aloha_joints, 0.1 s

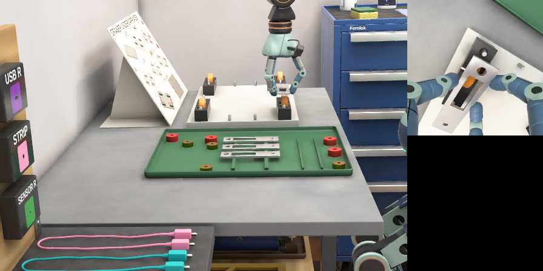R joints -14 8 122 -4 38 11, 359 93 847, 1 0 -100, 99 11 1, 41, tips 0 -31 146, 23 15 145, -23 15 145. Torso joints 159. Base. Camera 208 1843 1238, 19 -94 -28, -98 -19 -4
[-0.246, 0.148, 2.134, -0.077, 0.658, 0.190, 0.29, 0.000, -0.031, 0.146, 0.023, 0.015, 0.145, -0.023, 0.015, 0.145, 0.159, 0.000, 0.000, 0.000]

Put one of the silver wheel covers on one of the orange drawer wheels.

[-0.265, 0.158, 2.126, -0.094, 0.667, 0.213, 0.18, 0.000, -0.024, 0.144, 0.020, 0.010, 0.144, -0.021, 0.010, 0.144, 0.159, 0.000, 0.000, 0.000]
